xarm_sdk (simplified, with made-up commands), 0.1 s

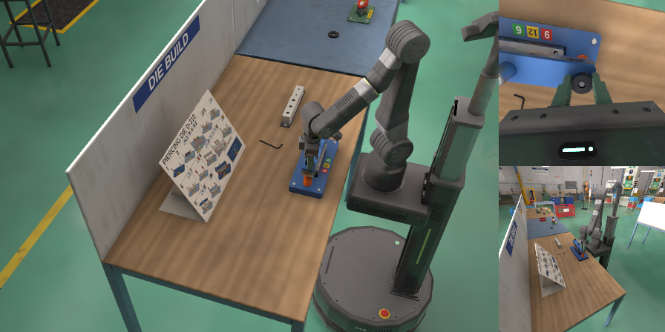R 322 130 143, -1 0 -100, -24 97 0, 31. Base. Camera 82 1444 1493, 24 -65 -72, -95 -32 -2
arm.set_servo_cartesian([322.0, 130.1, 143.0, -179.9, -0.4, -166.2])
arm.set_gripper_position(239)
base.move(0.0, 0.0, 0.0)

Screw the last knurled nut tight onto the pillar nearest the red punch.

arm.set_servo_cartesian([323.7, 131.2, 143.9, -179.8, 0.1, -193.8])
arm.set_gripper_position(0)
base.move(0.2, -0.1, 0.0)
